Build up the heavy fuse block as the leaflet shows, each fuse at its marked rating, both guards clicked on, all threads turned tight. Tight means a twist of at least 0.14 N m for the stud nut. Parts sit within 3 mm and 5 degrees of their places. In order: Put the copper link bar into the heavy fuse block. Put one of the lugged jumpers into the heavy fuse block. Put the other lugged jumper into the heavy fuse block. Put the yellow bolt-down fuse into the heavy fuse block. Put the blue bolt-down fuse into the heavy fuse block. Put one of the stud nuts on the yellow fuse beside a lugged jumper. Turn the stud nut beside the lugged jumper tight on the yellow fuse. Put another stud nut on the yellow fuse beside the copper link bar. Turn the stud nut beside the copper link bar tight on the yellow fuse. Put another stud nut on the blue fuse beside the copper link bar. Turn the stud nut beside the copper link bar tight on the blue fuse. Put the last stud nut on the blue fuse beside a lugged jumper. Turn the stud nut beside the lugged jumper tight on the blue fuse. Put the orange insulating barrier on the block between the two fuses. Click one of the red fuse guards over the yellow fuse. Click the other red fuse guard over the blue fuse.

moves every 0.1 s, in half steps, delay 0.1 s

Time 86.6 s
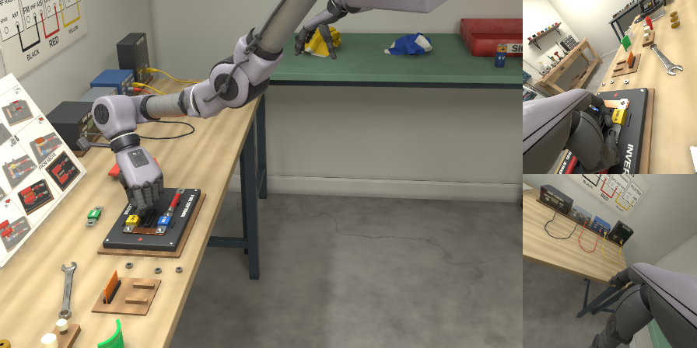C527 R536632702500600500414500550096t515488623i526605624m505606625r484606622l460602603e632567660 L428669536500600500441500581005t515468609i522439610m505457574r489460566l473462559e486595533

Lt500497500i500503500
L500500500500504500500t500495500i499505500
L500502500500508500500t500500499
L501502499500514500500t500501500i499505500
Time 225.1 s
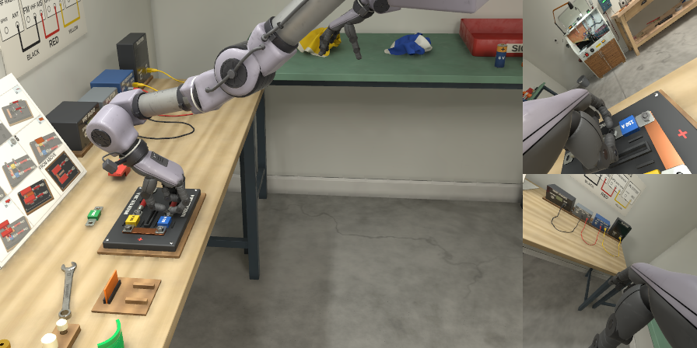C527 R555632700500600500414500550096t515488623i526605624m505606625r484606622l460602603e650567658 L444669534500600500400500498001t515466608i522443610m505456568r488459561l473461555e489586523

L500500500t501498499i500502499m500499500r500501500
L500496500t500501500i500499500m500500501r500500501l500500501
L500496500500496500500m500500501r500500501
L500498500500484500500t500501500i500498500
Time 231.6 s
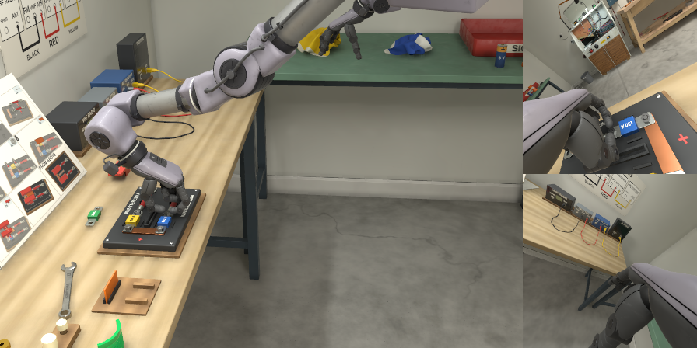C527 R554632700500600500414500550096t515488623i526605624m505606625r484606622l460602603e650567658 L444669534500600500400500495001t516465608i522442609m505456569r489459561l473462555e489586523

hold
L501498501i500504499
L501496501t500499500i500501500
L501496501500496500500t500501500i500499500
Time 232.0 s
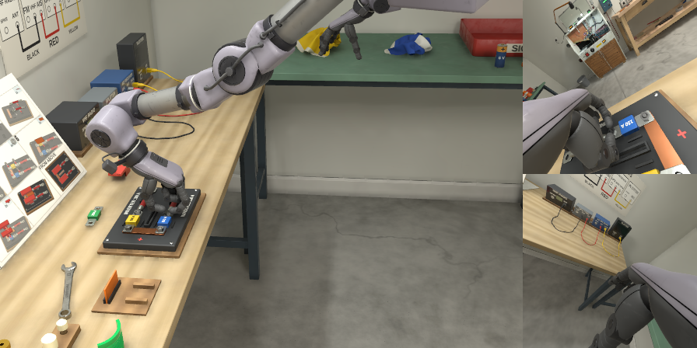C527 R555632700500600500414500550096t515488623i526605624m505606625r484606622l460602603e650567658 L444669534500600500400500498001t516465608i522443609m505456569r489459561l473462556e488586524

L500498500500484500500
L499500499500444500500t500501500i500498500
L496502499500404500500t500501500i500498500
L496500496500382500500t500501500i500498500m500500502r500501502l500500502
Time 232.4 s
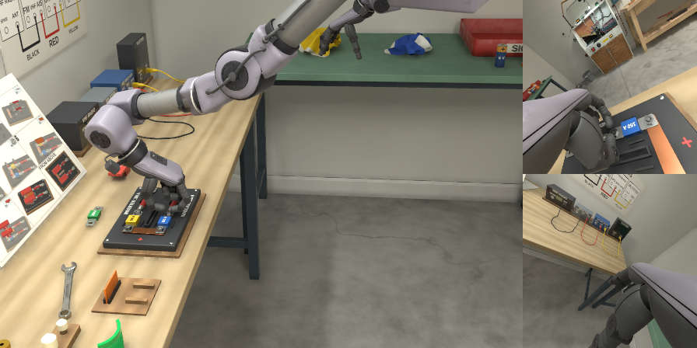C527 R555632700500600500414500550096t515488623i526605624m505606625r484606622l460602603e650566658 L444669535500600500402500481002t516466608i522442609m505456569r489459561l473462556e490588520

L496500499501376501500t500501500m500500504r500501503l500501503
L497500500503378500500i500499500m500500504r500501504
L499500499503376500500m500500503r500500503l500500502
L499500496503376500500l500500501
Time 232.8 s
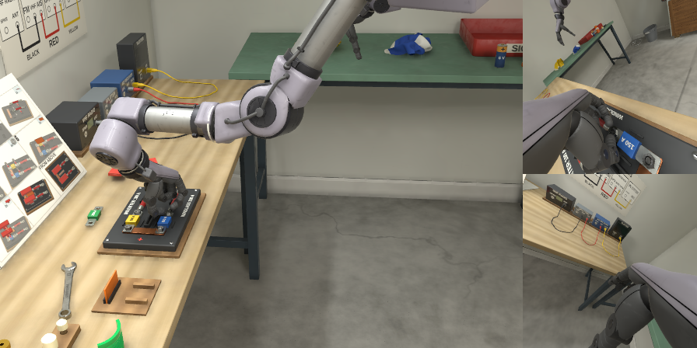C527 R555632700500600500414500550096t515488623i526605624m505606625r484606622l460602603e650566658 L443669534500600498450499414004t516467608i522440609m505456572r489460564l473462558e503599498

L500500497503372500500m500500501
L500500497503374503500
L499498499501376504500
L500498497500376503500
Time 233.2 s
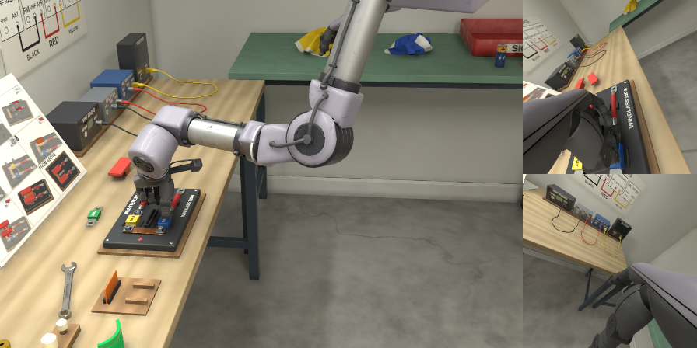C527 R555632700500600500414500550096t515488623i526605624m505606625r484606622l460602603e650566658 L443669533501600499535498406004t515467608i522440609m505456574r489460566l473462559e523606485

L500500497500378503500
L501500499500376503500
L501500499499374504500
L503498500497374503500
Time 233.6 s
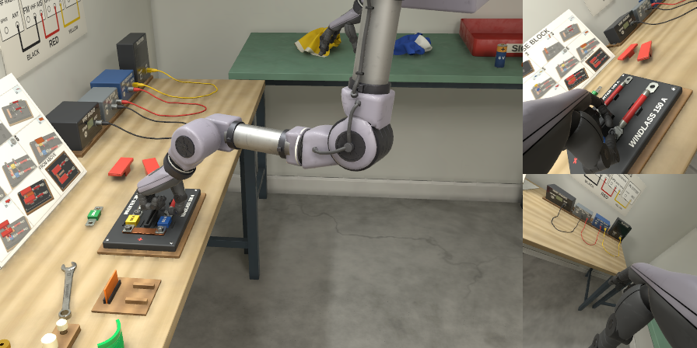C527 R555632700500600500414500550096t515488623i526605624m505606625r484606622l460602603e650567658 L443669533502600501594498466004t515467608i522440609m505456574r489460566l473462559e540611495

L501498501497378503500
L503498500497378500500
L501498501497378500500
L501498501497376500500
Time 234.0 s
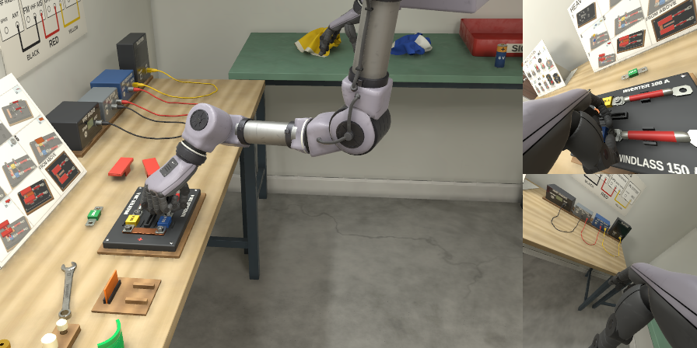C527 R555632700500600500414500550096t515488623i526605624m505606625r484606622l460602603e650567658 L444669532501600501585498552004t515467608i522440609m505456574r489460566l473462559e540610513

L501498501496374501500
L503498503497376500500
L501500504499378499500
L500502503497376497500
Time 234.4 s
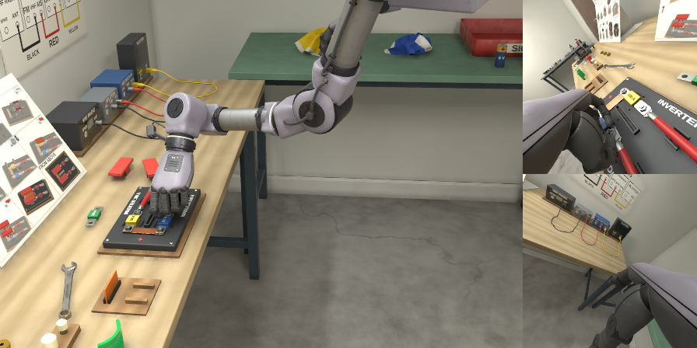C527 R555632700500600500414500550096t515488623i526605624m505606625r484606622l460602603e650567658 L445669533499600501515499599004t515467608i522440609m505456574r489460566l473462559e523605527

L503502503499384496500i500499501
L504502501499426496500
Li500498502
L504502499500494497500
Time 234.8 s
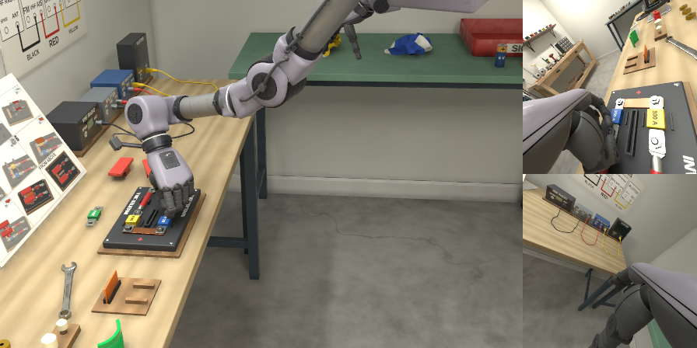C527 R554632700500600500414500550096t515488623i526605624m505606625r484606622l460602603e650567658 L444669534499600500443500582004t515467608i522441609m505456574r489460566l473462559e503594532

L503502500i500497502
L501502499500500500500
hold
hold
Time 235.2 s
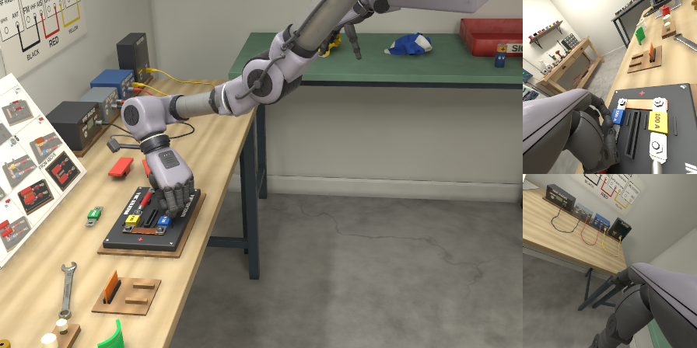C527 R555632700500600500414500550096t515488623i526605624m505606625r484606622l460602603e650567658 L445669534500600500441500581004t515467608i522440609m505456574r489460566l473462559e502593532

L500502500500504500500t500498500i500500501
L500504500500506500500t500495500i500504500
L501504499500512500500
L501504499501524499500t500501500i500504500
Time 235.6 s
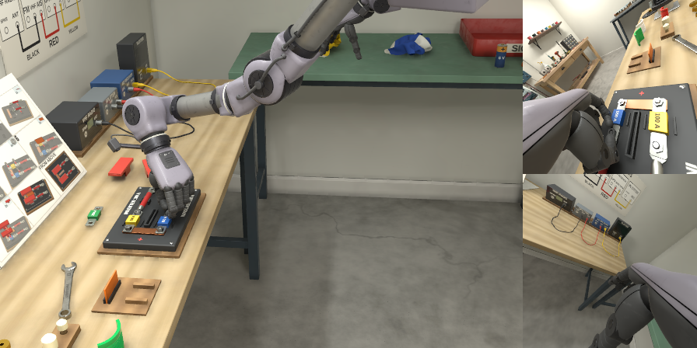C527 R555632700500600500414500550096t515488623i526605624m505606625r484606622l460602603e650567658 L445669533500600499442500582002t515466608i522441609m505456574r489460566l473462559e502593532

L503504497501562499500t500501500i500500501
L500504497501598501500t501496498i500503498m500500499r500500499
L501504499501620501500m500500497r500500498l500500498
L500504497500626500500t501493497i500504498r500500497
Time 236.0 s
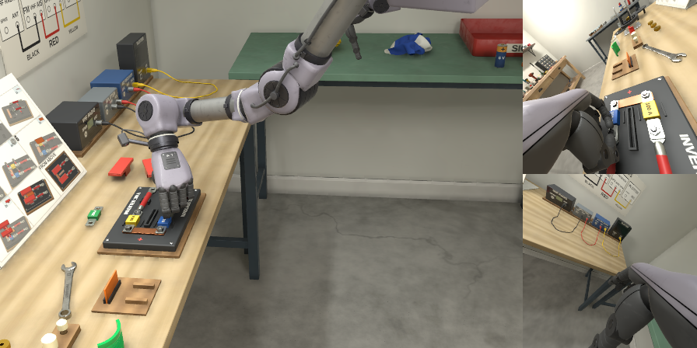C527 R554632700500600500414500550096t515488623i526605624m505606625r484606622l460602603e650567658 L444669533500600501478499597002t515467609i522443609m505456574r489460565l473462559e512599530

L499504496499626501500i500505498m500500497r500500497l500500497
L499504496499626501500t501493497i499506498m500500497r500500497
L497502497499624501500t502492497m500500497r500499498l500500498
L497502497499624501500i499507497m500500497r500499498l500499498
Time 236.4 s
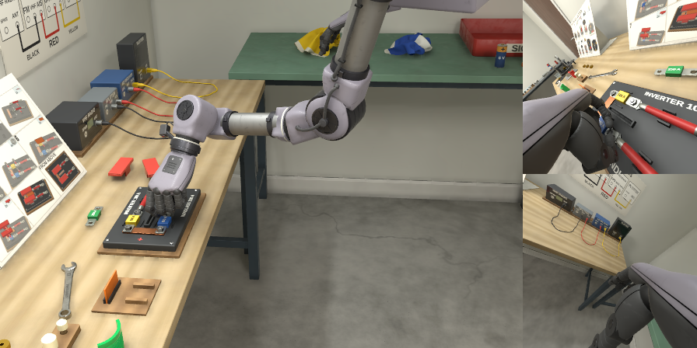C527 R555632700500600500414500550096t515488623i526605624m505606625r484606622l460602603e650567658 L444669533501600501560499580001t515466608i522443609m505456570r489460562l473462556e533608520

L497502497500624503500t503491496m500500497r500499498
L496502499501626501500t503490496i500508496r500499498l500499498
L496502499501624501500
L494502500500626503500t503488495i499509495m500499499r500499498l500499498
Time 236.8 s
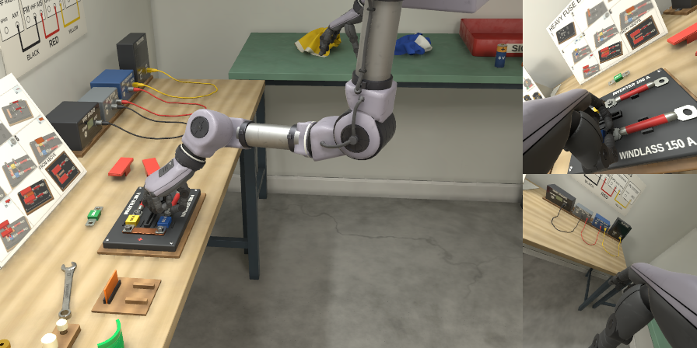C527 R555632700500600500414500550096t515488623i526605624m505606625r484606622l460602603e650566658 L444669533501600500600499506001t514466608i522443609m505456566r488458559l473461554e543611504

L496502501500624503500
L496504501501624501500
L497504503501624501500m500500498r500500499
L497502503501624501500
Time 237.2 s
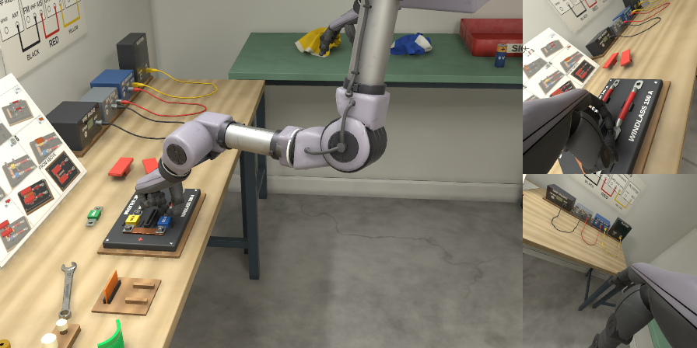C527 R555632700500600500414500550096t515488623i526605624m505606625r484606622l460602603e650567658 L443670533501600499569499427002t514466608i522444609m505455565r488458557l472461552e533609488

L499502504501624499500
L499504504501624499500
L500504503503624500500t502487494i499510494l500499499
L501504504503626500500
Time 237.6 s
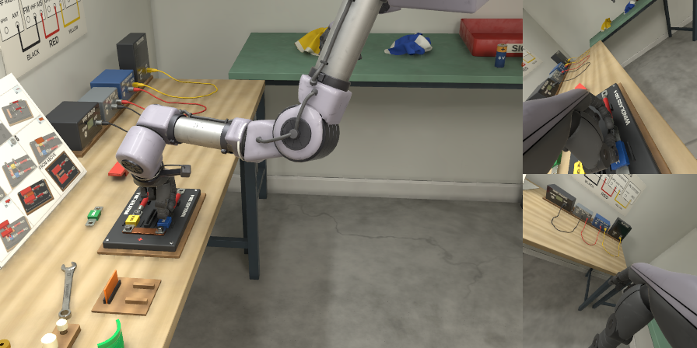C527 R555632700500600500414500550096t515488623i526605624m505606625r484606622l460602603e650567658 L443669534500600499489499401001t515466608i522444609m505456564r488458557l472460552e512603489

L503504503500626500500
L503504503500626500500
L503502503500626500500
L504502501499616499500
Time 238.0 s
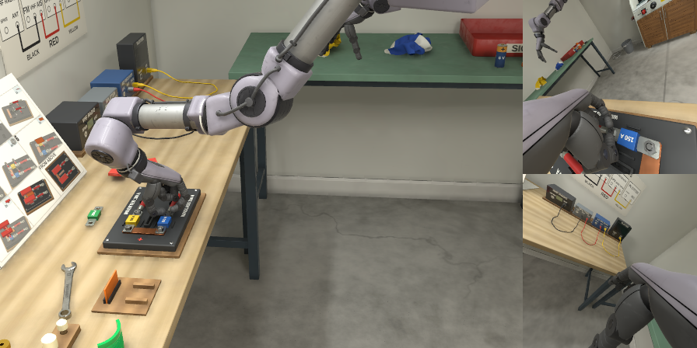C527 R555632700500600500414500550096t515488623i526605624m505606625r484606622l460602603e650567658 L444670534499600500416499445001t515465607i522443608m505456563r488458557l472460551e495594510

L503500503499576499500
hold
L501502501500508500500
hold
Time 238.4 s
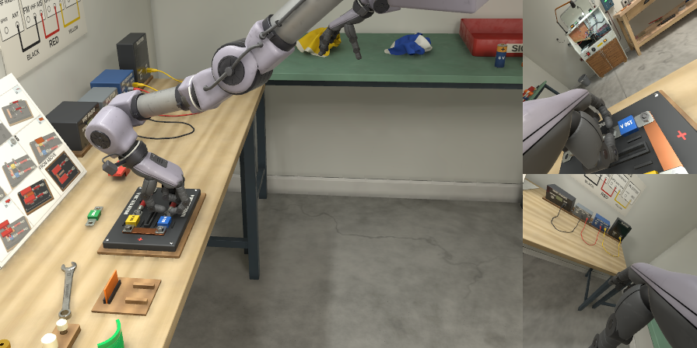C527 R554632700500600500414500550096t515488623i526605624m505606625r484606622l460602603e650567658 L444670534500600500400500496001t515465608i522443609m505456563r488458557l472460551e488585524

hold
L501498501t502491496i499509495r500499499
L501496501t501497499i500503499r500500499
L501496501500496500500t500500499i500499500r500501500
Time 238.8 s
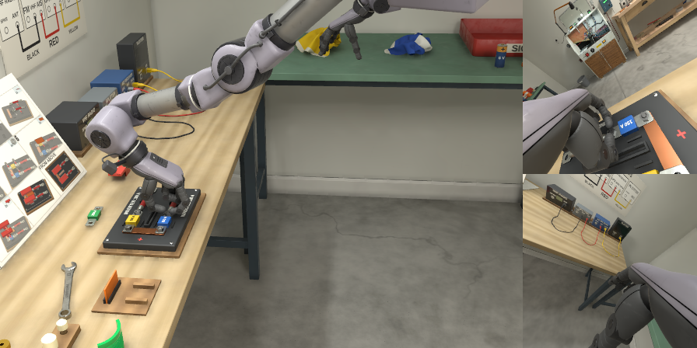C527 R555632700500600500414500550096t515488623i526605624m505606625r484606622l460602603e650567658 L444669534500600500400500498001t515465608i522443609m505456563r488457556l472460551e488585524

L500498503500484500500t500501500r500501501
L499500501500444500500t500501499i500498500r500500501
L496500499500404500500t500501500i500498500
L494500494500382500500t500501500i500498500m500501504r500501503l500501503
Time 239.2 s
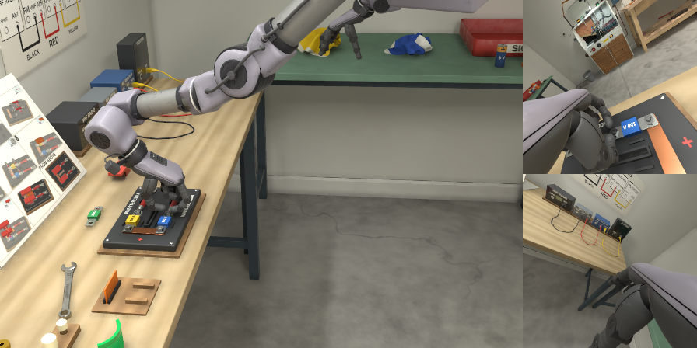C527 R555632700500600500414500550096t515488623i526605624m505606625r484606622l460602603e650566658 L444669535500600500402500480002t515466608i522442609m505456563r488458557l472460551e490588520

L496500496501376501500i500498500m500501506r500501505l500501504
L497500500501376501500m500501507r500502506l500501504
L499500499503378500500m500500506r500501505l500501504
L497500497503374500500m500500504r500501504l500501504
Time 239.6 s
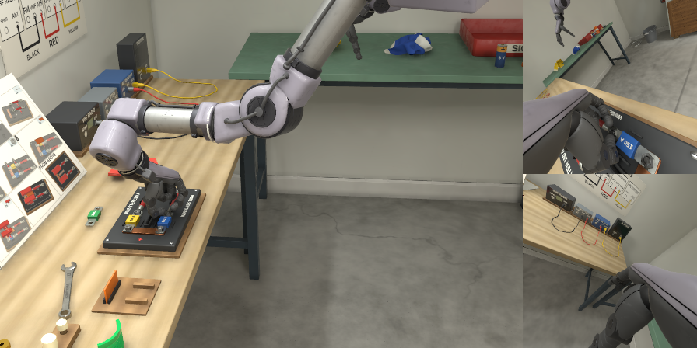C527 R555632700500600500414500550096t515488623i526605624m505606625r484606622l460602603e650566658 L443669534500600498449499414004t515467608i522440609m505457569r489459562l472461555e503599498

L499500496501376501500m500500503l500501503
L500500497503376503500l500501502
L500500497501376504500r500500501
L500500497500376503500
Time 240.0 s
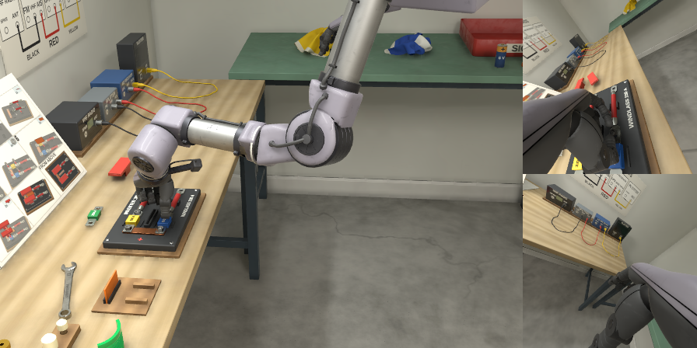C527 R555632700500600500414500550096t515488623i526605624m505606625r484606622l460602603e650566658 L443669534502600499535499406004t515467608i522440609m505457574r489460565l473462559e523606485

L499498499500374503500
L501498499499378504500
L503500497497374503500t501500501
L503500500497378503500
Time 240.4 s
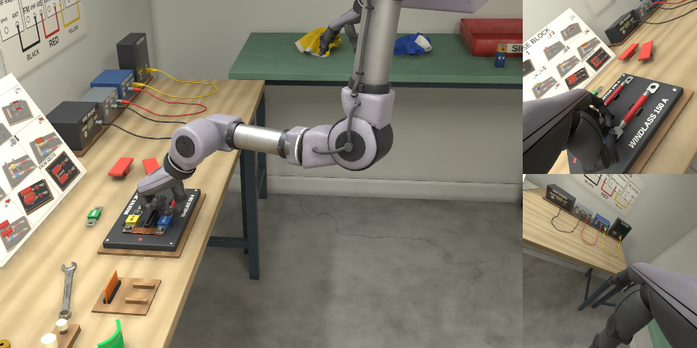C527 R555632700500600500414500550096t515488623i526605624m505606625r484606622l460602603e650567658 L443669533502600501595498468004t515467608i522440609m505457574r489460566l473462559e540611496

L500498500497376503500
L501498499497376503500
L501498501496376501500
L503498503497376500500
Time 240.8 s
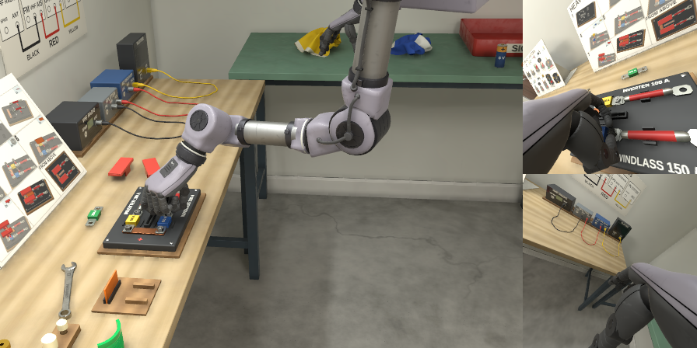C527 R555632700500600500414500550096t515488623i526605624m505606625r484606622l460602603e650567658 L444669532501600502585498552004t516467609i522440609m505457574r489460566l473462559e540610513

L501498504497374500500
L501498501496376499500i500499501
L503500500497376497500
L501502501497376497500t500501500
